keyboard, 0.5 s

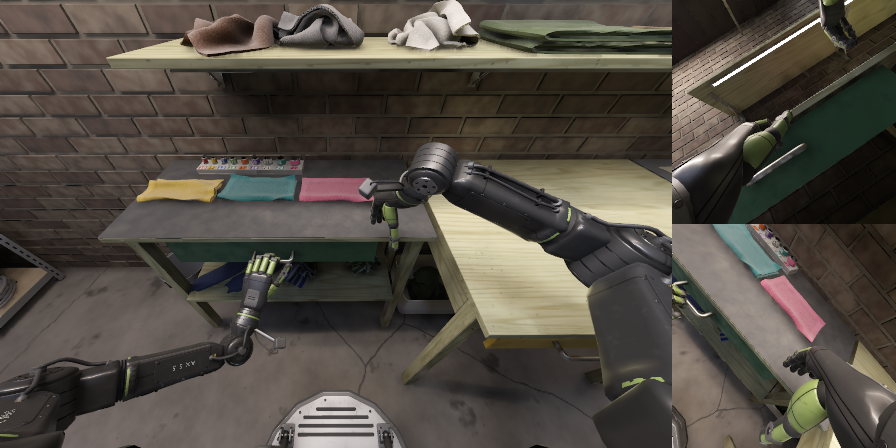R 119 403 377, 4 98 -17, -26 18 95, 92, tips 15 -7 124, 21 100 125, 4 100 125, -12 101 121, -27 99 105. L -177 577 379, 20 42 89, -10 91 -41, 0, tips 65 -96 79, 23 -80 105, 5 -84 111, -13 -79 106, -31 -69 91. Base. Head 0 45. Camera 1279, 0 71 71, 100 0 0

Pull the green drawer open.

R> x1 L> f1 w12
